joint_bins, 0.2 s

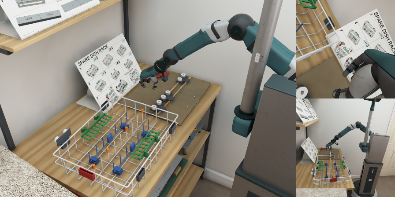R joints -93 53 79 9 -22, 22 700 144, 22 9 -97, -35 94 0, 21, tips 15 21 124, 15 72 125, 6 43 74. Torso joints 751. Base. Camera -1007 -78 998, 65 49 -58, 61 -80 0

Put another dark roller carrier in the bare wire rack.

128 128 128 128 128 57 128 128 128 128 128 128 128 128 128 128 172 128 127
